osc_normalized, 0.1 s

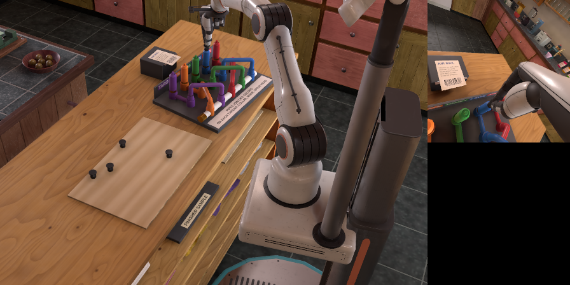R 497 -686 169, 0 -1 -100, 44 -90 1, 0, tips 21 54 177, 24 69 177, 9 64 90, -14 60 80, -31 59 73. Base. Camera 84 1125 1234, 15 -74 -65, -97 -23 5

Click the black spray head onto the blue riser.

[-0.001, 0.001, 0.004, 0.000, 0.000, 0.000, 1.00, -0.002, -0.012, 0.006, -0.005, 0.024, 0.008, 0.000, -0.001, 0.008, 0.002, -0.006, 0.013, 0.000, 0.000, 0.000, 0.000, 0.000, 0.000]
